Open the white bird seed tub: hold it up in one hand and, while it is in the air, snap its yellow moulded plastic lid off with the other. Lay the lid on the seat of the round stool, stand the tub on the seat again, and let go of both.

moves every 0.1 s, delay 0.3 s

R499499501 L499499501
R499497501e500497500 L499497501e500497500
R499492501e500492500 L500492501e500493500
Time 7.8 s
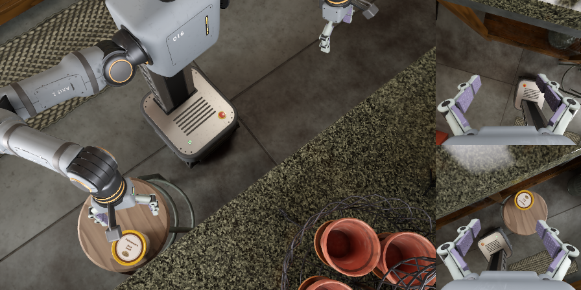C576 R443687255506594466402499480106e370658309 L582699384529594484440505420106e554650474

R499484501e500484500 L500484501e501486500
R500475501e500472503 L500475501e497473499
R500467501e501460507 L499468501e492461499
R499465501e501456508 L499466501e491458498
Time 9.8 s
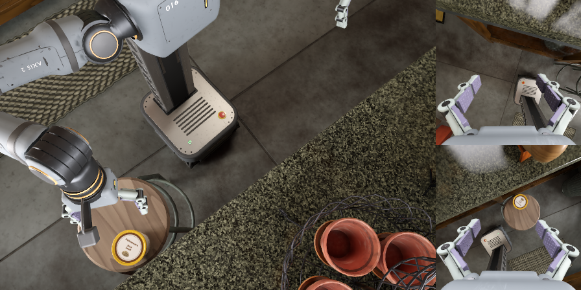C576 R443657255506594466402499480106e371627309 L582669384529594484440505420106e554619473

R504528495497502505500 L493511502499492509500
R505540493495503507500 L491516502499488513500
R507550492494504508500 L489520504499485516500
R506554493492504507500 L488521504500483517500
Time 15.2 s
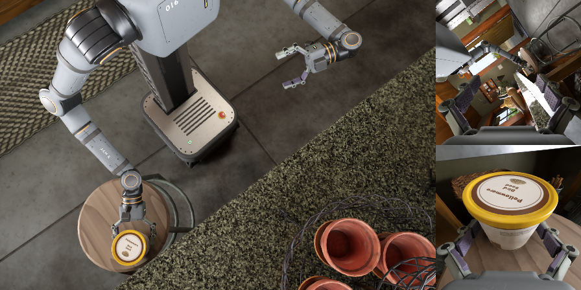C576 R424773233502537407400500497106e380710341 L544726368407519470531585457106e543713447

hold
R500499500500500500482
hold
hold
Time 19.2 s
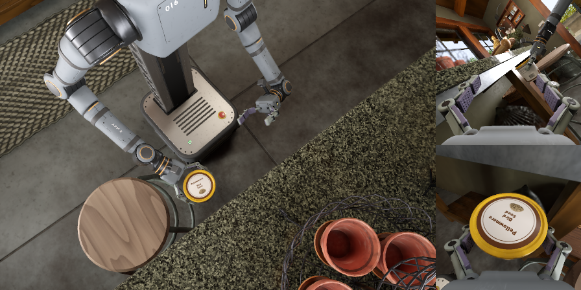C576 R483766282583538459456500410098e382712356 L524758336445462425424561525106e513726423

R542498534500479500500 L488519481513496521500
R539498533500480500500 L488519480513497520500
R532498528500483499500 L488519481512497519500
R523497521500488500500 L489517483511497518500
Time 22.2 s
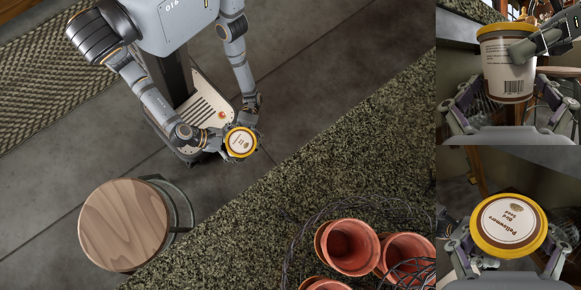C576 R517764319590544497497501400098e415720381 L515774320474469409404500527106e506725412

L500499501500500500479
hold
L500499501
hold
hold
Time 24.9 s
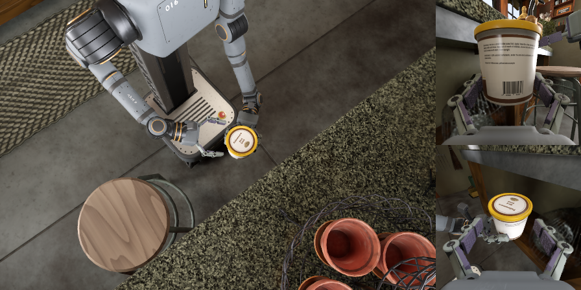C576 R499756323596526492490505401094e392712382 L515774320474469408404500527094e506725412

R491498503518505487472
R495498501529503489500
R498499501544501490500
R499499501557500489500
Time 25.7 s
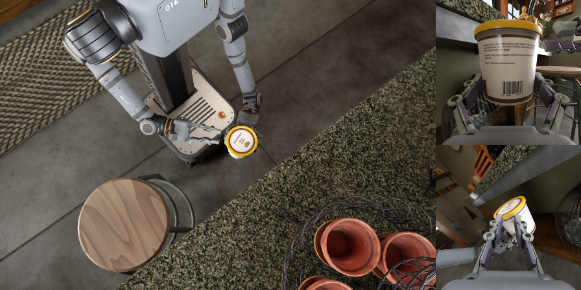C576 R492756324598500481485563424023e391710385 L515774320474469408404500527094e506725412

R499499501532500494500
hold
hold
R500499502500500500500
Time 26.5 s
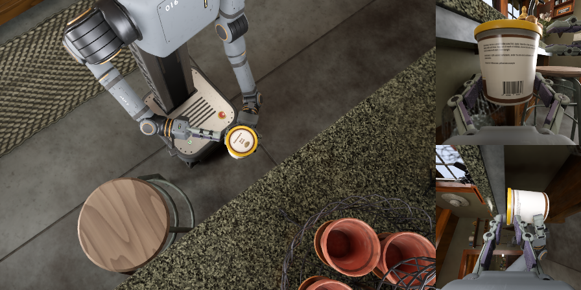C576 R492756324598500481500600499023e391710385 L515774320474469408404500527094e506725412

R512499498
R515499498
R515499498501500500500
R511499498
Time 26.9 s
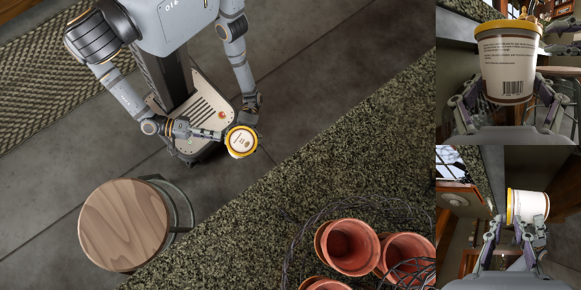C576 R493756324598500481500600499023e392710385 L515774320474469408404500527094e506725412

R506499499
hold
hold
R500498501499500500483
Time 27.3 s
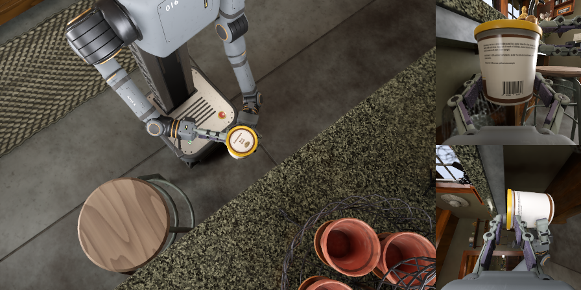C576 R498756323598500481500600500023e397713385 L515774320474469408404500527094e506725412

hold
hold
R500498501500500499500
hold
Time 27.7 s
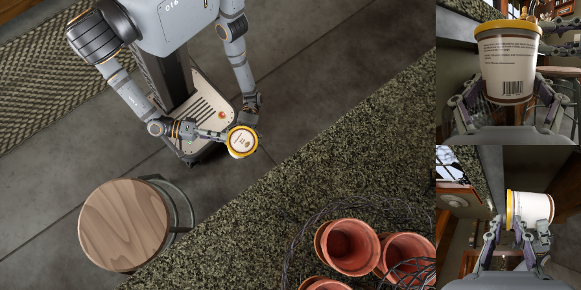C576 R498756323598500481500600500023e397713385 L516774320474469408404499527094e506725412

hold
R500498501500500499497
hold
hold
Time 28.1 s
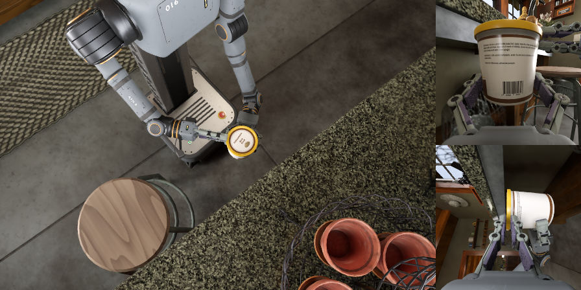C576 R498756323598500481500600500008e397713385 L516774320474469408404499527094e506725412

hold
hold
R500497501500500501500
R500495501500500502500
R501492501501499505500
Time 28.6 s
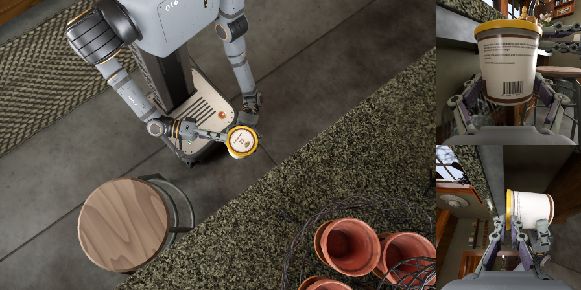C576 R498756323598500481500600500008e397713385 L516774320474469408404499527094e506725412

R500490501501499506500
R500488501501500506500
R500488500501500505500
R500488501
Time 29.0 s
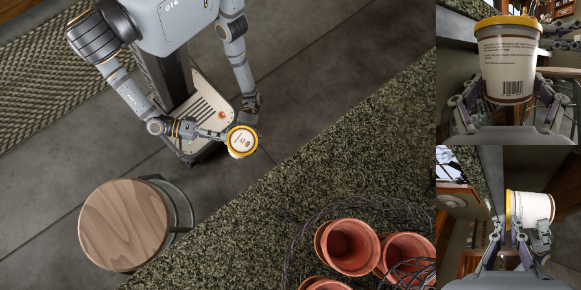C576 R499755323598504481496600501008e396712386 L516774320475469408404498527094e506725412

R500490501500500501500
R499494501
hold
hold
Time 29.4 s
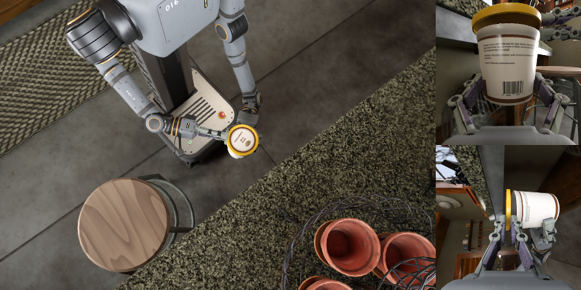C576 R499751323598510482490599502008e395710388 L515774320474469408404500527094e506725412

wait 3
R499495500500501500500
R498490496500503501500
R496484487501507502500
R493480477502512503500
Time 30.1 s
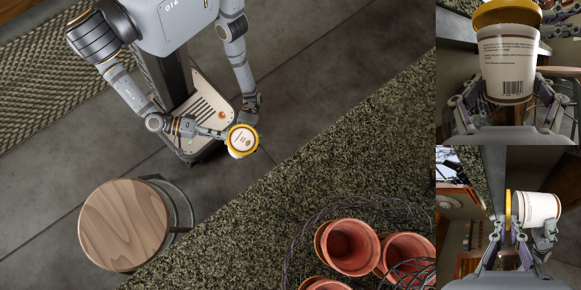C576 R499750323598510482490600502008e394710388 L515774320474469408404500527094e506725412

R487480468503517504500
R482481462503521505500
R476484460502523505500
R473487461502524505500
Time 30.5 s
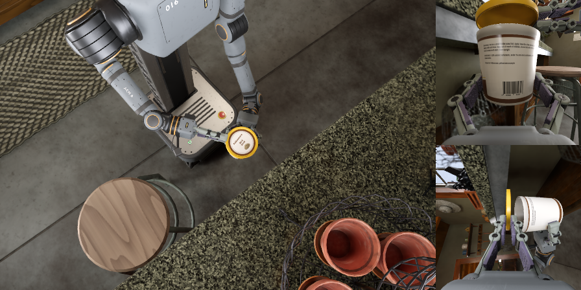C576 R498746319596512475489599504008e393708389 L515774320474469408404500527094e506725412

R468492464501525505500
R465495466501526504500
R460499470500526502500
R456503472499526501500
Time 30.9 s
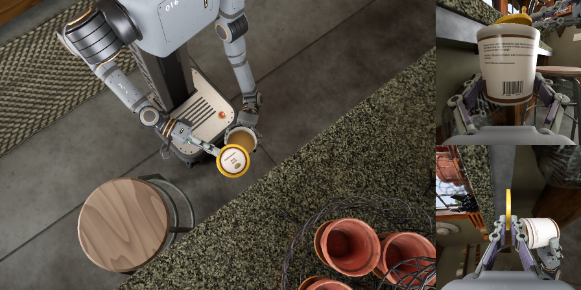C576 R491741306587519454484598511008e388706389 L515774320474469408404500527094e506725412

R451508477498525501500
R447513480497525500500
R442518486496525499500
R439523492495525498500
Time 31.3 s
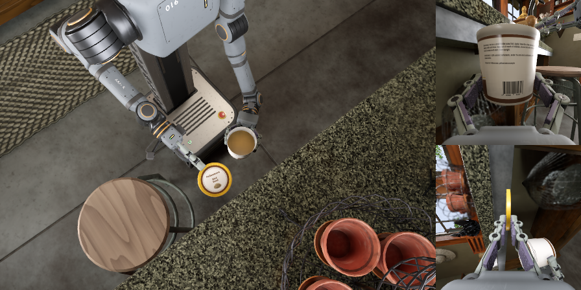C576 R478740295569522431485597516008e384702389 L515774320474469408404500527094e506725412

R436527498495524498500
R436530504495522498500
R436532508495521498500
R437534512494519498500
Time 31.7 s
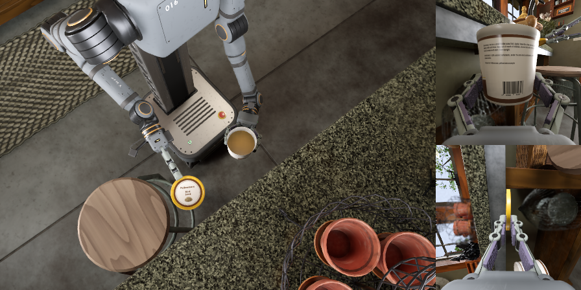C576 R459746289547519414490598516008e380699389 L515774320474469408404500527094e506725412

R438536515494518498500
R440537517495516499500
R442538518496515499500
R446538517496513499500
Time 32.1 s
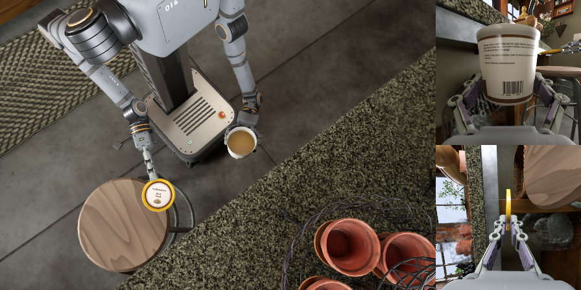C576 R438757291526513404496599512008e379697390 L515774320474469408404500527094e506725412

R455535513497511499500
R467530509498508500500
R481523503
R491516499
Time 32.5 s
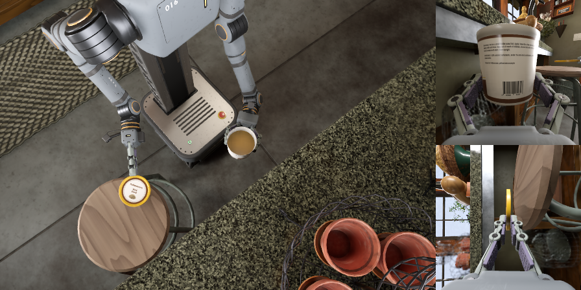C576 R418769296510507401499600507008e381700389 L515774320474469408404500527094e506725412

R497509498
R499504499501501500512
hold
R500500501
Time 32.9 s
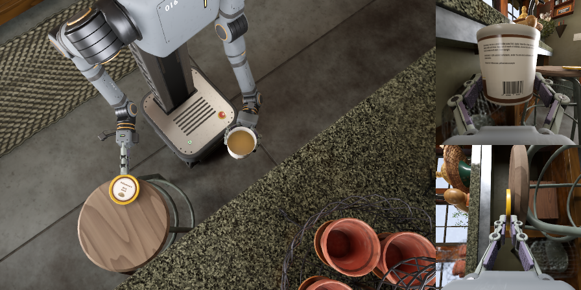C576 R410778298503504400500600504008e384704386 L515774320474469408404500527094e506725412

R500500501500500500500
hold
hold
hold
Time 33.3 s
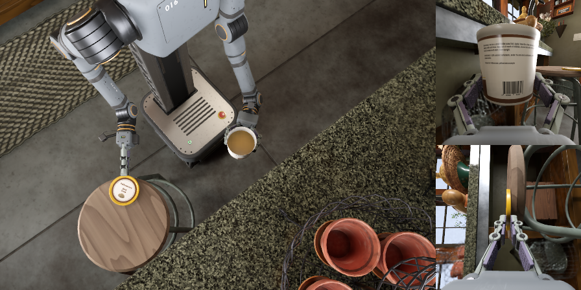C576 R410779297503505400500600505008e384705385 L515774320474469408404500527094e506725412

hold
hold
hold
hold
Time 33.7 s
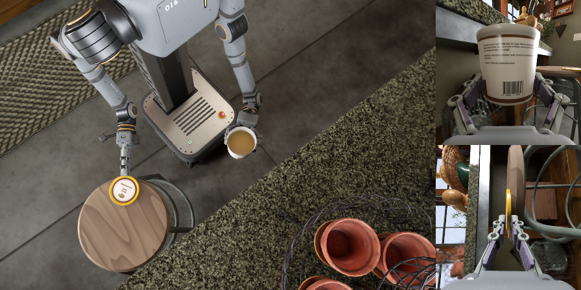C576 R410780297503505400500600505016e384705385 L515774320474469408404500527094e506725412

hold
R500499506
R500498510
R500493511
R500487507
R499484502
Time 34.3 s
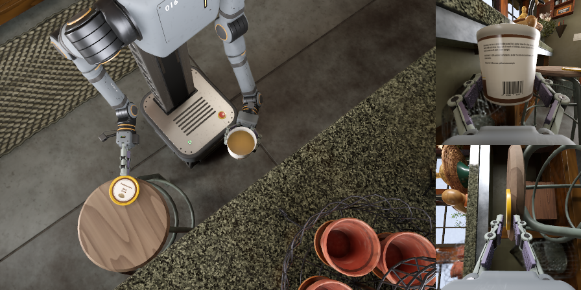C576 R410780298503505400500600505020e384705385 L515774320474469408404500527094e506725412

R500486498
R500490492
R500495487
R500497483
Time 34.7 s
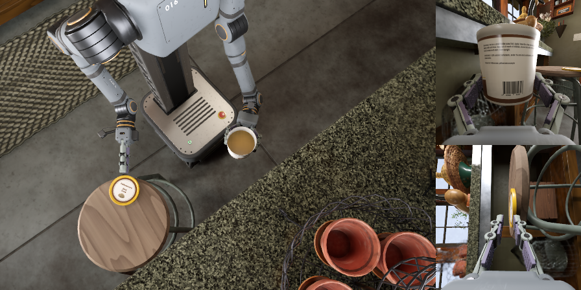C576 R410776300503505400500600505020e383703388 L515774320474469408404500527094e506725412

R500499482
R501499487
hold
R500499500
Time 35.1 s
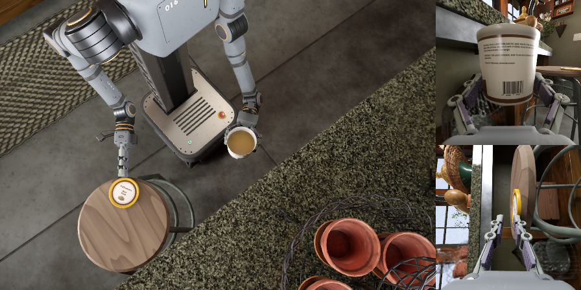C576 R410774295503505400500600505020e381702386 L515774320474469408404500527094e506725412

hold
hold
R501496504
R503492507500499502500
R509489508501496505500
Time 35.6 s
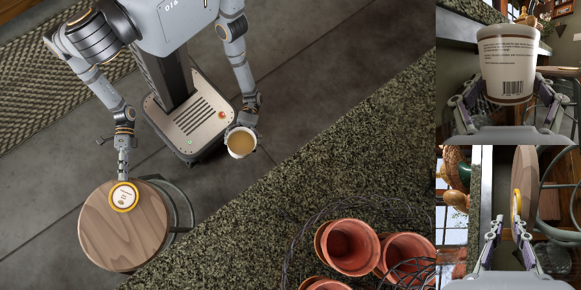C576 R410774293503505400500600505020e380703384 L515774320474469408404500527094e506725412

R517487506502493509500
R525486503502490514500
R531486502503488517500
R534487501502486519500
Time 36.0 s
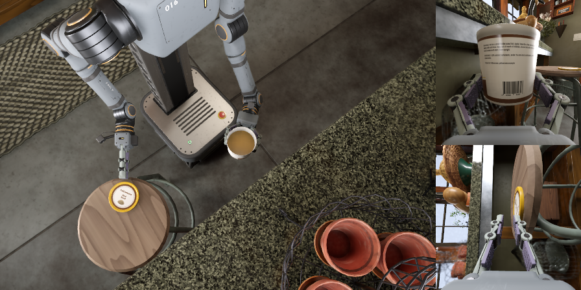C576 R412772295505506400497600506020e380701385 L515774320474469408404500527094e506725412

R534488501502485519500
R534489500502485519500
R534490501502485519500
R534491501501484519500
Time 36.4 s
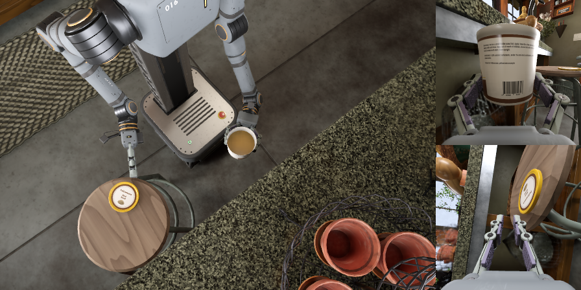C576 R422768295517512402476597508020e378698388 L515774320474469408404500527094e506725412

R534493501500483519540
R533494502500483518540
R533494502500483517540
R533494503499483517540
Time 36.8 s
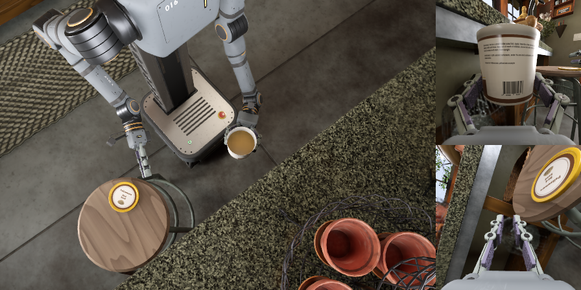C576 R434765295530519407454589504020e377696388 L515774320474469408404500527094e506725412

R533495504498482517540
R532496505498481516540
R532497506498481516540
R531497506497481515538
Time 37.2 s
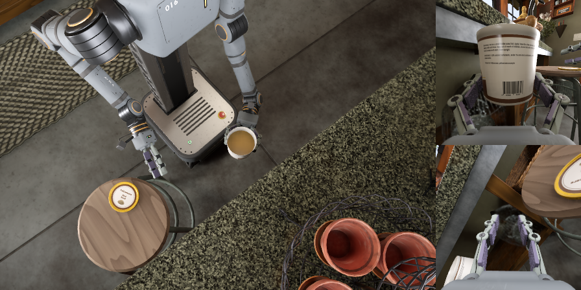C576 R445763295543527414437577493047e376695387 L515774320474469408404500527094e506725412

R531498507496480514500
R530498508495480513500
R530499509495479512500
R529499510495480512500
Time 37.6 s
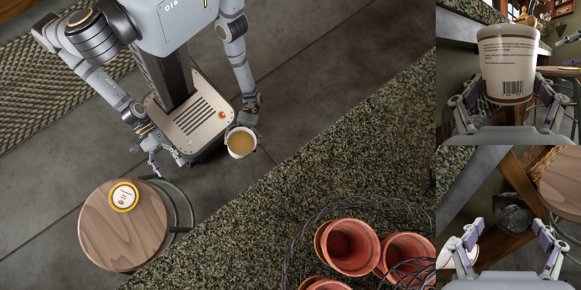C576 R456762297555534423427564476102e376697386 L515774320474469408404500527094e506725412

R528500511495480511500
R526500512494479510500
R526500512493479509500
R526500513492478508500
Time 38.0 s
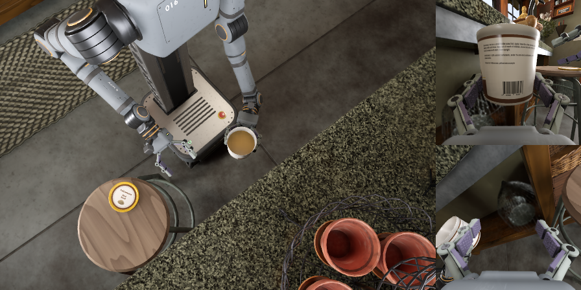C576 R466762299566538435426550455106e376699383 L515774320474469408404500527094e506725412

R526501514491478507500
R525501515491477506500
R523501516491478505500
R521501516491478504500
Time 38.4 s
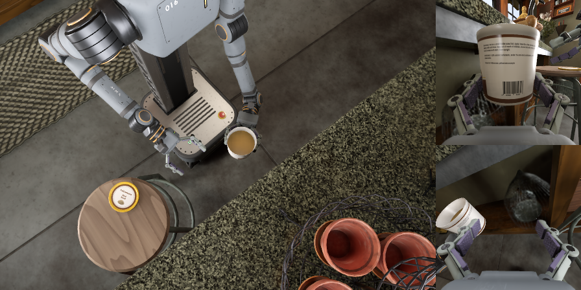C576 R475763303575542449435538434106e378702381 L515774320474469408404500527094e506725412

R520502516491478503500
R519502516490478503500
R519502516490478502500
R518502517489478501500
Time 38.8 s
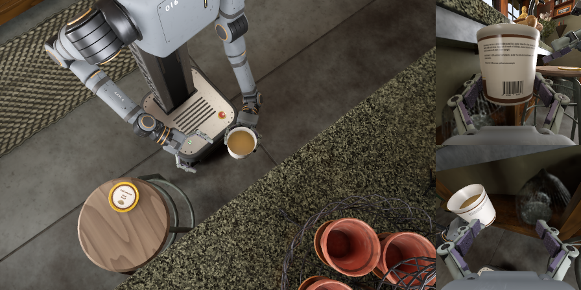C576 R483763308584542465452526416106e381706379 L515774320474469408404500527094e506725412

R517502517490478500500
R515502517489478499500
R513502516490479498500
R511501513491483497500
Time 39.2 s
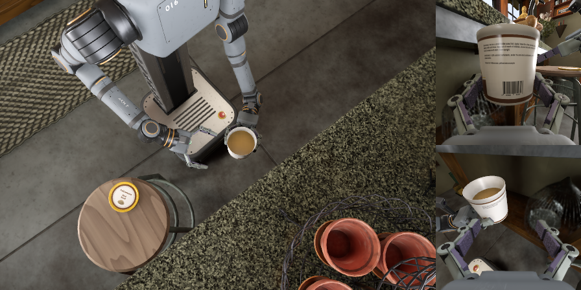C576 R490764313590541483475513404106e384710376 L515774320474469408404500527094e506725412

R508500510494487497500
hold
R501499504498496500500
R500499502
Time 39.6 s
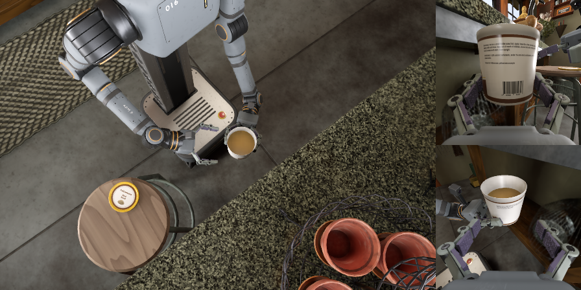C576 R495765318593538499498502400106e388713372 L515774320474469408404500527094e506725412

hold
hold
R508502501
R516506502
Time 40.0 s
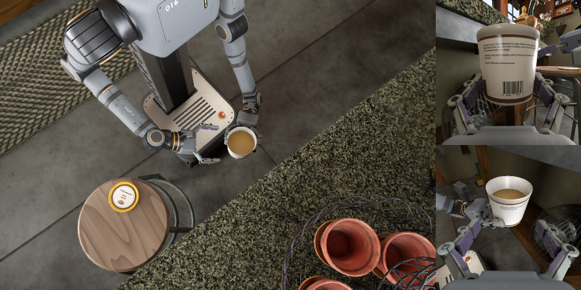C576 R495765319593538503503499400106e389714371 L515774320474469408404500527094e506725412

R528511502
R536514503
R537514502500500499500
R533512503
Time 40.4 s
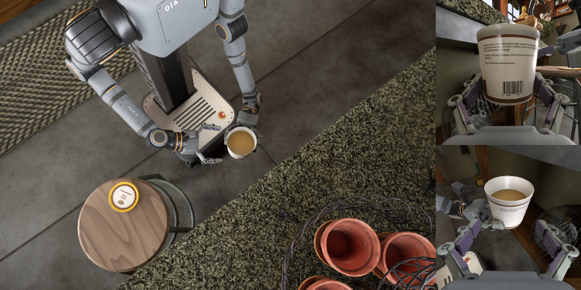C576 R499767319593537503503500400106e392716372 L515774320474469408404500527094e506725412

R527510502
R522508502
R515505501
R508503502
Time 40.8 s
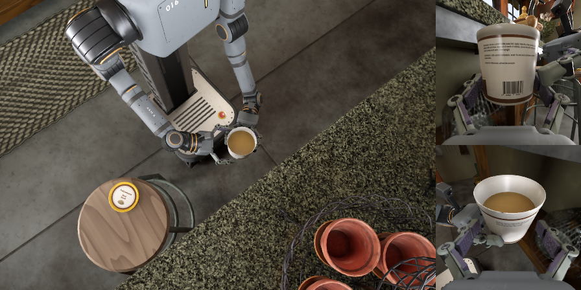C576 R511772320593536503503500400106e406721375 L516774320474469408404500527094e506725412

R503500501
hold
hold
R499499501500500500481
